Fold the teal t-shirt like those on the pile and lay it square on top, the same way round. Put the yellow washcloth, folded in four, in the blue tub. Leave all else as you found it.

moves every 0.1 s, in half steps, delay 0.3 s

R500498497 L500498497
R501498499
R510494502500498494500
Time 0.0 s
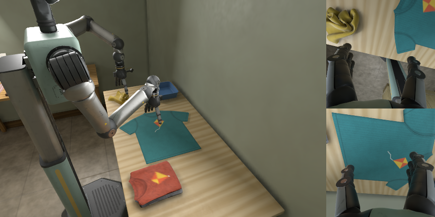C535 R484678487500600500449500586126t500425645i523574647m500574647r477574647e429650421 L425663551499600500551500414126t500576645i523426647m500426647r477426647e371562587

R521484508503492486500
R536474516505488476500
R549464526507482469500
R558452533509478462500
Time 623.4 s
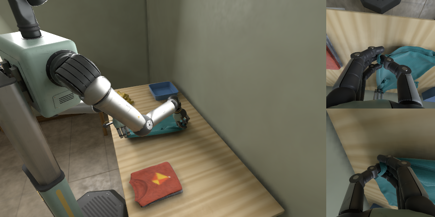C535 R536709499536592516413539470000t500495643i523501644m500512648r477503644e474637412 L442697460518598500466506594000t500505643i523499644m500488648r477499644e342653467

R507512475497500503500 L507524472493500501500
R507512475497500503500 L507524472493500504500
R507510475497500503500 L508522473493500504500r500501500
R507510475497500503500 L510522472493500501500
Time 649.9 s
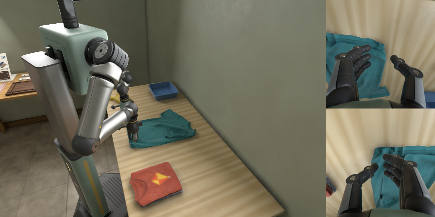C535 R453708464499600503465497594009t500487644i523513646m500513646r477514646e429631377 L436707516502600501465500594046t500533645i523469647m500469647r477469647e399609573

R496524498 L501532504
R493522501t500497501 L500528503
R494520500 L499522501
R497512500 L500512500
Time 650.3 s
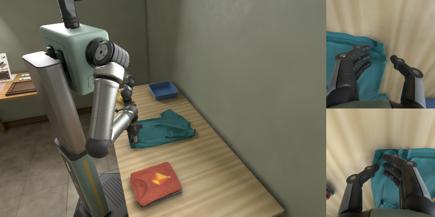C535 R453714464500600500466500594009t500486645i523513646m500514647r477513647e435633378 L439715517500600500466500594046t500533645i523469647m500469647r477469647e399612572

hold
hold
hold
hold
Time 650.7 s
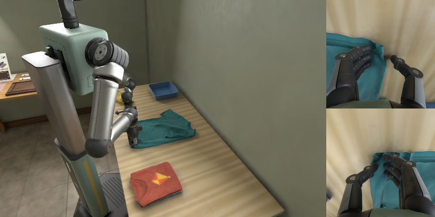C535 R453717464500600500465500594011t500485645i523513647m500514647r477513647e435634379 L439718518500600500466500594046t500533645i523469647m500469647r477469647e399613571

hold
L500500500
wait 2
L499498499
hold
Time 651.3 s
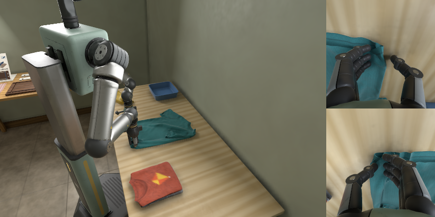C535 R453717464500600500465500594011t500485645i523513647m500514647r477513647e435634379 L439718518500600500466500594045t500533645i523469647m500469647r477469647e399613571

hold
R499502499 L499500499
R499506499 L499504499
R497508500 L497508500
R497508500 L497506500
R499508499 L499506501
L499504501
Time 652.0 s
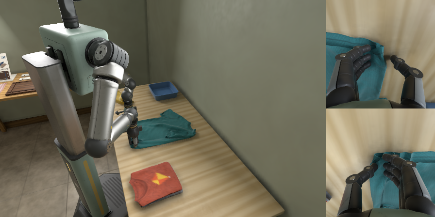C535 R453718464500600500465500594011t500485645i523513647m500514647r477513647e435634379 L439719518500600500466500594045t500533645i523469647m500470647r477469647e399614571

Ri500501500
Rr500501500 Lm500499501
hold
Lm500498501
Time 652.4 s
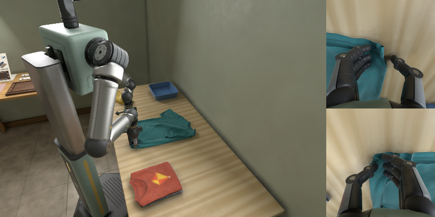C535 R453719464500600501465499594010t500485645i523512646m500513646r477513646e434634380 L439719517501600499466501594045t500533645i523469647m500470646r477470647e399614571

Ri500502501
Rm500501501r500502501
hold
Lt500499500m500499501
Lt500495499i500502499m500501500r500502499
Rt500501500m500502501 L499504499t500498500i500502500r500502500
R499502499i500502501 L500502497t500495500i500505500m500504501r500505500
L499502499t500495500
R499504499 L499502499t500495500i500505500m500503501r500505500
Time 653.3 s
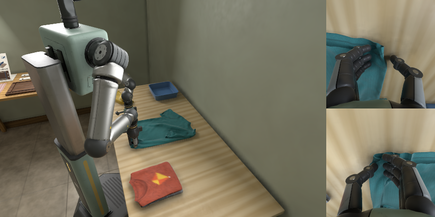C535 R453719464500600501466499594010t500485645i523513646m500513646r477513646e434634380 L439719517501600499466501594041t500530645i523470646m500471646r477471646e399614570

L499502499t500495500i500505500m500504500r500505500
Rt500499500m500502502 L499504499t500495500i500505500m500504500r500505500
Rr500502501 L499504499t500495500i500505500m500504500r500505500
L499502499t500495500i500505500m500504501r500505500
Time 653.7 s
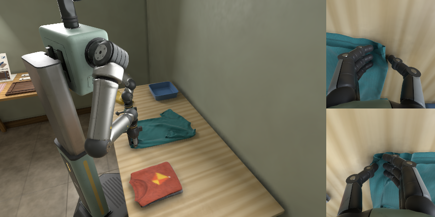C535 R453719464500600500465499594010t500486645i523513647m500513646r477513647e434634380 L440719517501600499466501594033t500526645i523476647m500474646r477476646e399614570

L499504499t500495500i500505500r500505500
Lt500496500i500504500m500504501r500504500
Ri500501501 L497504500t500495500i500505500m500504500r500505500
Rm500503501 L497504500i500504500m500504500
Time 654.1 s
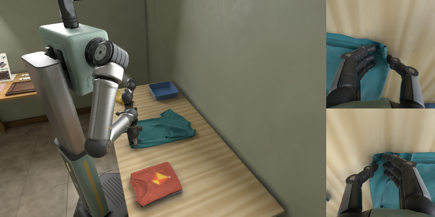C535 R453719464500600501465499594010t500485645i523513647m500513647r477513647e434634380 L440719516501600499466501594024t500520645i523481647m500478646r477482647e400614569

L497504500t500495500i500505500m500507500r500505500
L497504500t500496500i500504500m500504501r500504500
L497504497t500495500i500505500m500503501r500505500
R499502499 Lt500495500i500505500m500504501r500505500
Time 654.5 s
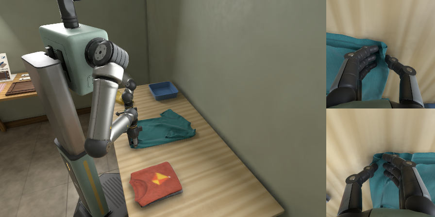C535 R453719464500600501465499594010t500485645i523513647m500513647r477513647e434634380 L440719515501600499466501594015t500516645i523486647m500483646r477486647e400614569

Rm500503501r500501500 Lt500495500i500505500r500505500
R499504499 Lt500495500i500505500m500504501r500505500
Ri500501500 L496504501t500495500i500505500m500504501r500505500
R499504499 Lt500494500i500505500m500500501r500506500
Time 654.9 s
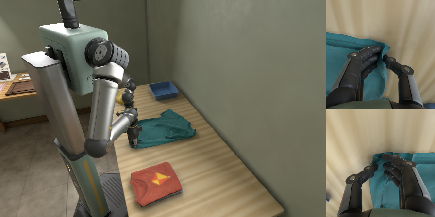C535 R453719464500600500465499594011t500485645i523513647m500513647r477514647e434634380 L440719515501600500466501594005t500511645i523492647m500487646r477491647e400614569

L496504501t500494500i500506500m500499500r500506500
Lt500496498i500501499m500502499r500501499
Lt500492496i500504498m500506499r500504498
Lt500487494i500506497m500509498r500506497
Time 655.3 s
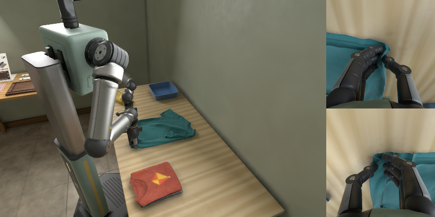C535 R453719464500600501465499594010t500485645i523513647m500513647r477513647e434634380 L440719515501600500466501594002t500508646i523497647m500488647r477497647e400614569

Lt500485492i500507497m500511497r500508497
hold
Rm500503501 Lr500504498
hold
Ri500501500
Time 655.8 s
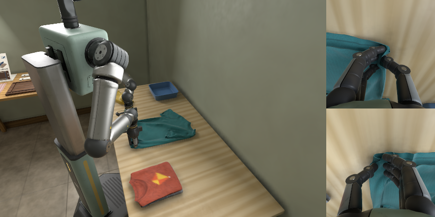C535 R453719464500600500465499594010t500485645i523513647m500513647r477513646e434634380 L440719515501600500466501594001t500506645i523502645m500488647r477502645e400614569

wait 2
R497504497
R495502494 L492504497
R492502491m500503501 L487502495
R488504487m500503501 L480502494
R484502482 L475502491
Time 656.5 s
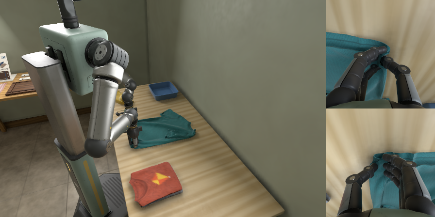C535 R452719464500600501466499594011t500485645i523514646m500514647r477514647e435634379 L440719515501600500466501594001t500506645i523504644m500488647r477503644e400615569

R481502477 L471502486t500486493
R481504477r500499500 L468504486
R478502477m500501500 L468502486
R478502477 L469502487
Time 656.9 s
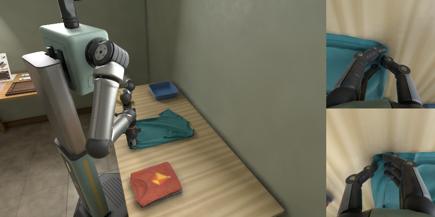C535 R450719461500600501466499594012t500485645i523514647m500515647r477514647e437632376 L436719513501600500466500594001t500506645i523504644m500488647r477503644e399616569

R480504478m500500501 L469504487
R482502481 L472502488
R485502484 L478502491
R488504487i500499500m500499500r500499500 L483504494
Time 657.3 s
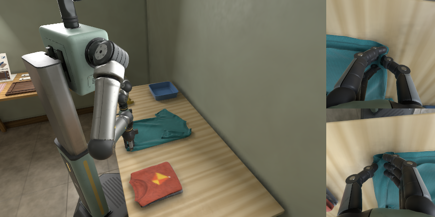C535 R446719457500600501466499594012t500485645i523514647m500515646r477514647e442629372 L431719510501600500466500594001t500506645i523504644m500488647r477503644e396617569

hold
L493502501
hold
hold
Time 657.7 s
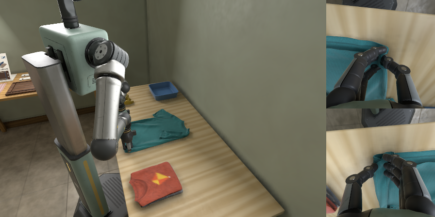C535 R444719455500600501466499594011t500485645i523513646m500514647r477514647e444627370 L428719508501600500466500594001t500506645i523504644m500488647r477503644e395618569

Rr500499500 Lm500511497
R497496497t500499500i500502500m500501500r500501500
R499478496
R500460497t500498500i500503500m500503500r500502500
R500452500499500499500m500502500r500502500
R506452503t500498500i500502500m500502500r500503500
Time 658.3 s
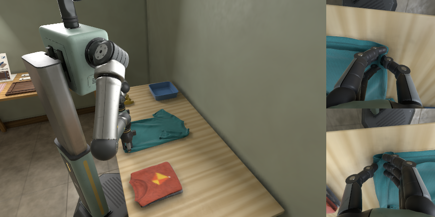C535 R444718454500600500466500594012t500484645i523514646m500514647r477514647e445627370 L428719509501600500466501594001t500506645i523504644m500487647r477503644e395618569

R515452510501498499500t500497500i500502500m500502500
R522452518504496496500i500502500r500502500
R534452531505496493500t500497500i500503500m500503500r500503500
R548454543505498493500i500502500m500502500
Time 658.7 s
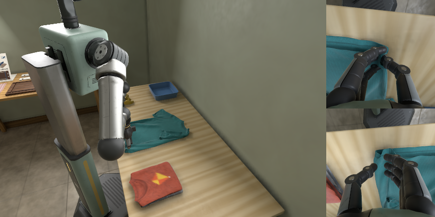C535 R446708455501600500465500594016t500483645i523516646m500516647r477516647e451625368 L428719509501600500466500594001t500506645i523504644m500487647r477503644e395618569

R556456552506498495500t500497500i500503500m500503500r500503500
R557462553506496495500
R557472556506496495500t500496500i500503500m500503500r500503500
R554484556505496493500t500498500m500502500r500502500
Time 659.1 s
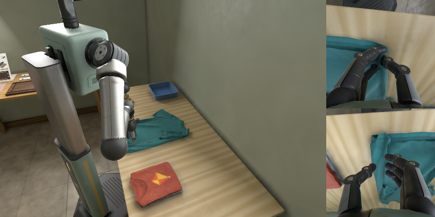C535 R455698462504600504463498593022t500480645i523519646m500519647r477519647e449629372 L428719509500600500466500594001t500506645i523504644m500487647r477503644e395618569

R549492559502496496500t500497500i500503500m500503500r500503500
R541498562500494497500m500502500e506548574 L497504500
R534500569500494500500t500497500i500503500m500503500r500503500e512546581
R531500578500492500500t500498500i500502500m500502500e521542587
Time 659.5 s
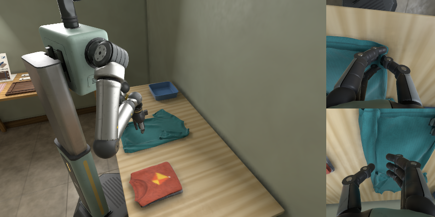C535 R467693474508599508460496592027t500477645i523522647m500522647r477522647e443639384 L428719509501600500466500594001t500506645i523504644m500487647r477503644e395618569

R526502585500492500500t500498500i500502500m500502500r500502500e523536593
R525502589499494499500t500498500r500502500e525532594
R522502591500494500500t500498500i500502500m500502500r500502500e525526597
R519504591500494500500t500498500e523520596
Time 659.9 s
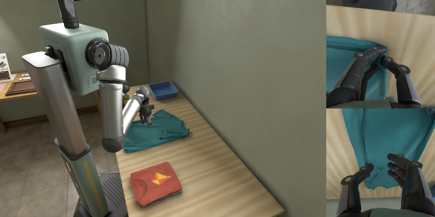C535 R475693490507599508455496589033t500474645i523525647m500525647r477524647e446648403 L428719509501600500466500594001t500506645i523504644m500487647r477503644e395618569

R518504593500494500500t500498500i500502500m500502500r500502500e520512596
R518502590500492500500t500498500
R517502583500492500500t500497500i500502500m500503500r500502500
R517506580500494500500t500498500m500502500
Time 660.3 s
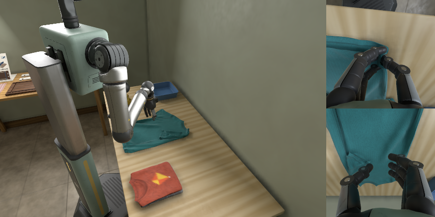C535 R480694511507599507451497587037t500472645i523526647m500526647r477526647e452652424 L428719509501600500466501594001t500506645i523504644m500487647r477503644e395618569

R515510576499496501500t500498500i500502500m500502500r500502500
R517512571497496503500i500502500
R517518569496496504500
R516524567496496504500t500498500m500501500r500502500
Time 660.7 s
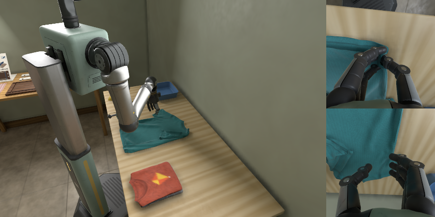C535 R484695529506600506447498585041t500470645i523528647m500529647r477528647e455652442 L428719509501600500466501594001t500506645i523504644m500487647r477503644e395618569

R513528567496496504500i500501500
R512530563496496504500i500501500m500502500
R510532561497496503500
R509530554497496503500i500501500
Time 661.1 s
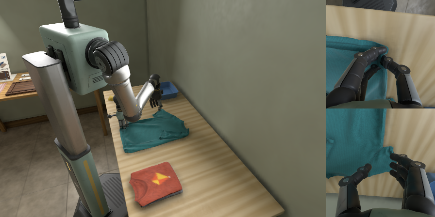C535 R488700544503600502444500583043t500468645i523530647m500530647r477530647e458648459 L428719509501600500466501594001t500506645i523504644m500487647r477503644e395618569

R505516528
hold
hold
hold
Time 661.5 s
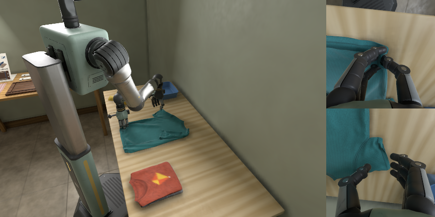C535 R490707557500600499442501581046t500468645i523531647m500531647r477531647e460642472 L428719509501600500466501594001t500506645i523504644m500487647r477503644e395618569

hold
R501512499
R503526500501500501500
R503532500
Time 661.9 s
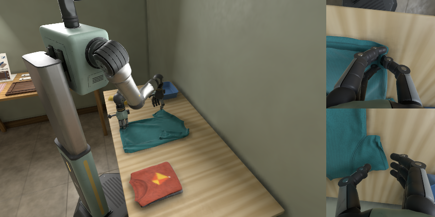C535 R490707557500600499442501581046t500468645i523531647m500531647r477531647e460642472 L428719509501600500466501594001t500506645i523504644m500487647r477503644e395618569

R503532500
R503530500
R503528500503500500500
R501518499
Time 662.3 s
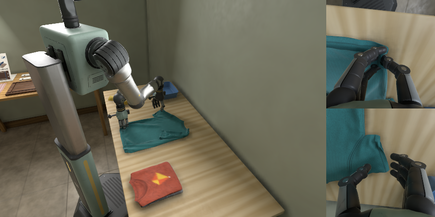C535 R491713557500600499442500581046t500468645i523531647m500531647r477531647e460641473 L428719509501600500466501594001t500506645i523504644m500487647r477503644e395618569

hold
hold
R500498497
hold
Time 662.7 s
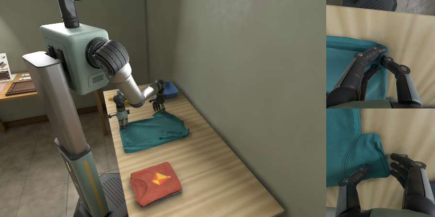C535 R491718557499600501442499581046t500468645i523531647m500531647r477531647e460641474 L428719509501600500466501594001t500506645i523504644m500487647r477503644e395618569

hold
R502498496
hold
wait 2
R499502499
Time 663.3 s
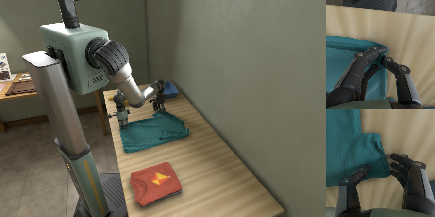C535 R492718557500600501442499581046t500468645i523531647m500531647r477531647e460641474 L428719509501600500466501594001t500506645i523504644m500487647r477503644e395618569

R500506500
R500508500
R499508499
R497510497
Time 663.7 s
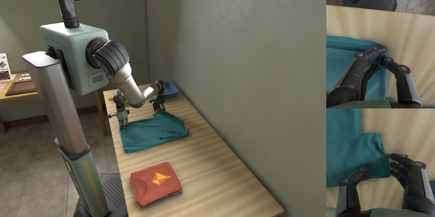C535 R492719557500600501442499581046t500468645i523531647m500531647r477531647e461641474 L428719509501600500466501594001t500506645i523504644m500487647r477503644e395618569

R499508496
hold
hold
Rt500501500i500498500m500498500r500498500
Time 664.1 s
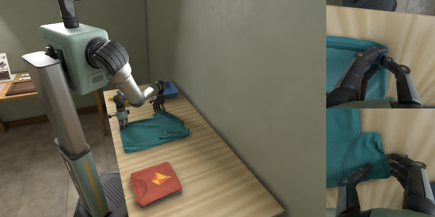C535 R492719557500600500442500581046t500467645i523531647m500531647r477531647e461640475 L428719509501600500466501594001t500506645i523504644m500487647r477503644e395618569

R500506497t500502500
Rt500507499i500496499m500495499r500495499
R499504496t500513497i500494498m500493498r500493498
Rt500514497i500494498m500493498r500493498
R499504499t500512497i500494499m500494499r500494499
R499504499t500508499i500495500m500495500r500495500
Rt500503500m500497500
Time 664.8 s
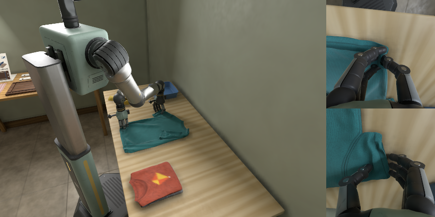C535 R492720557500600500442500581031t500476643i523525645m500525645r477525645e461640474 L428719509501600500466501594001t500506645i523504644m500487647r477503644e395618569

Rt500499502
R499504496i500499501m500499501r500499501
R499506496t500497502i500500501m500500501
hold
Rt500497502
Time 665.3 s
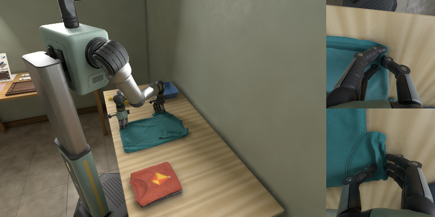C535 R492720557500600501442499581021t500482642i523520646m500520646r477520646e461640475 L428719509501600500466501594001t500506645i523504644m500487647r477503644e395618569

R499506496t500496502i500501501r500501501
Rt500494502i500503501m500503501r500503501
Rt500493502i500504501m500504501r500504501
Rt500492502r500505500
R500506494t500492503i500504501m500504501
Rt500495502i500501500m500501500r500501500
R500506494t500501501i500498500m500498500r500497500
R500506494t500506499i500495499m500495499r500494499
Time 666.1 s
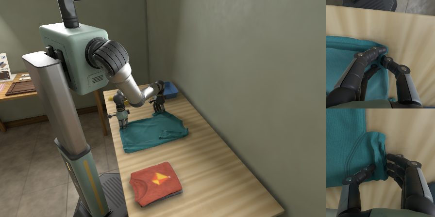C535 R492720558500600501442499581026t500479643i523522646m500523646r477523646e461640475 L428719509501600500466501594001t500506645i523504644m500487647r477503644e395618569

Rt500510497i500493498m500493498r500492498
R499504496
Rt500508498i500495499m500495499r500495499
R499502499t500504499
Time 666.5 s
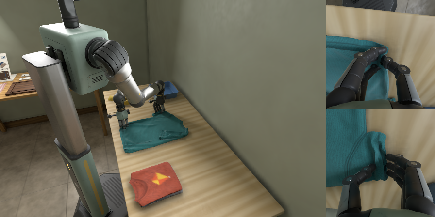C535 R492720557500600500442500581019t500482643i523519646m500519646r477519645e461640475 L428719509501600500466501594001t500506645i523504644m500487647r477503644e395618569

R499504499t500501501r500498501
Rt500498502i500500501m500500501r500500501
Rt500497502i500501501r500501501
R500506497t500498502i500500501m500500501r500500501
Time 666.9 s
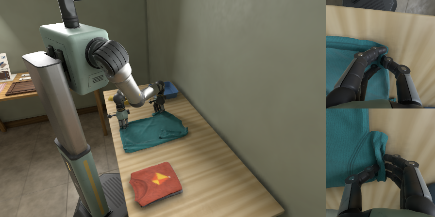C535 R492720557500600501442499581009t500489641i523514645m500515645r477514645e461640475 L428719509501600500466501594001t500506645i523504644m500487647r477504644e395618569

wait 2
Rt500503500i500497500m500497500r500498500
Rt500506498i500496499m500495499r500496499
R500506494t500507498i500496499
R500504494i500496499m500496499r500496499
Rm500496499r500497499
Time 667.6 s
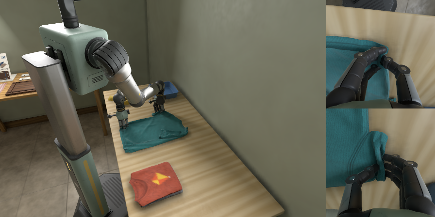C535 R492720557500600501442499581007t500489642i523513645m500514645r477513645e461640475 L428719509501600500466501594001t500506645i523504644m500487647r477504644e395618569

R499504496t500504499i500497500r500497500
R499506496
Rt500504499m500495499r500498500
Rt500505498i500498499
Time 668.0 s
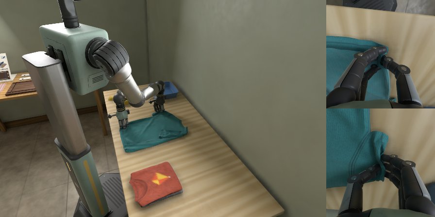C535 R492720557500600501442499581002t500493641i523508645m500512645r477508645e461640475 L428719509501600500466501594001t500506645i523504644m500487647r477504644e395618569

Rr500498499
Rm500494499
hold
Rr500499500
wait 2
R500494494496502498500 L497496500499500501500
R500480492494502497500 L497490500497500500500
R503468492494502497500i500498500 L500488500497500500500
R502464490496502498500t500505498r500499500 L500484497497500500500
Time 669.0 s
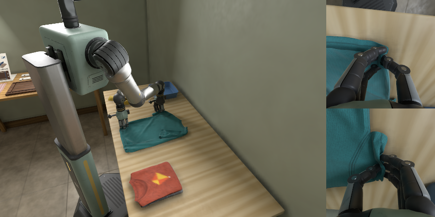C535 R492720557500600500442500582001t500493641i523507644m500512646r477506644e461640475 L427719509500600499466501594001t500506645i523504644m500487647r477504644e395618569

R503464489496502498500 L500484497496500498500
R506466486494502497500m500494498 L500484494496500498500
R508464482496504498500m500493498r500499500 L500484494
R509462478497506500500i500499500 L502484493
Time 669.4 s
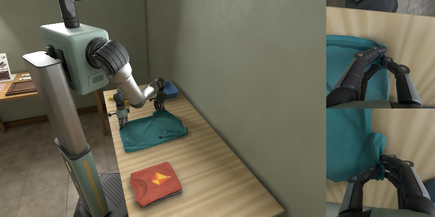C535 R493713555501600496444504582000t500494641i523506644m500512646r477506644e462641473 L428716509501600496466504594001t500505645i523504644m500486648r477504644e394616571

R511460471500506500500 L505484487
R513460467500506500500 L505484485
R514466462500506500500t500506498 L506486483
R514470462500506500500r500499499 L506486483
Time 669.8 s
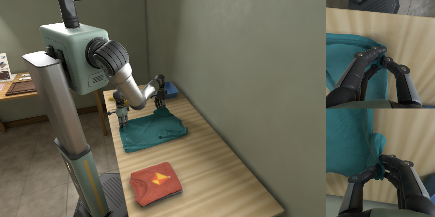C535 R495705551502600495447506584000t500494641i523506645m500512646r477505645e462643469 L428712507501600495466505594001t500505645i523504644m500486648r477504644e395615572

R516474458503508500500i500499500 L505488482504500502500e533492486
R519478455507510502500i500498500r500498500 L505492482507500505500e548488478
R519482450508510503500m500492497 L508494479508500503500e551488472
R519486447508510503500i500498499 L507494478508500503500e549488468
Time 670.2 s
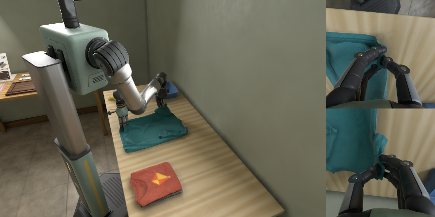C535 R498698543502600496451504587000t500494642i523506645m500512647r477505644e462646462 L429710504501600496466504594001t500505645i523505644m500486648r477504644e399615569

R519488447507512505500t500506497 L507494478508500503500e548488464
R518492448507512505500m500491497 L507496478510500505500e547490462
R516498453508510503500 L507500478510500505500e546492458
R517504454511510503500 L505500479511500503500e546490455
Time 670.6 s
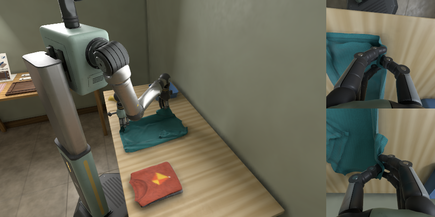C535 R503695532499600502458497591000t500494642i523504644m500512647r477504645e458649453 L431708500498600503466497594001t500504645i523505644m500486648r477504644e410612562

R519508453511510506500 L505502482511500503500e543490452
R516514453510510505500 L506506480513500505500e539492451
R517520454510512505500 L506508480513500505500e536494448
R514520457510510505500 L505508482511500503500e532494452
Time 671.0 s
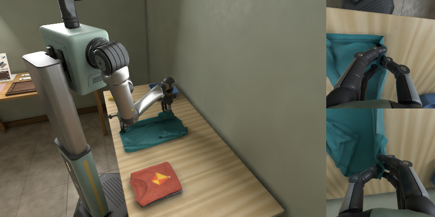C535 R507696522495599511466489593000t500494642i523504644m500512647r477504645e451651448 L433709496495599511466488593001t500504645i523505644m500486648r477504644e420610553

R508514473506506503500 L503504489507500502500e520496471
R502504490 L499500496e507496490
Le500498500
hold
